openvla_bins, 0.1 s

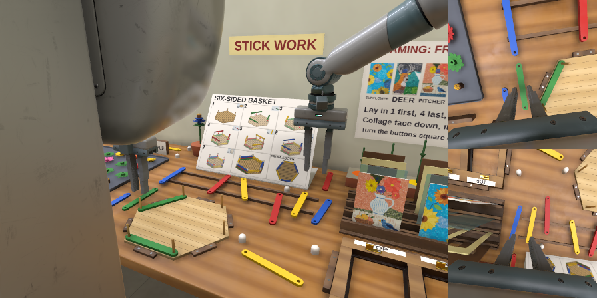R 255 51 823, 2 95 32, -90 -13 42, 36. L -255 118 901, 1 94 33, 89 14 -44, 27. Base. Camera 440, -1 -95 -32

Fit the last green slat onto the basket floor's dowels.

128 128 128 128 128 128 71 127 133 130 128 128 128 53 128 128 128
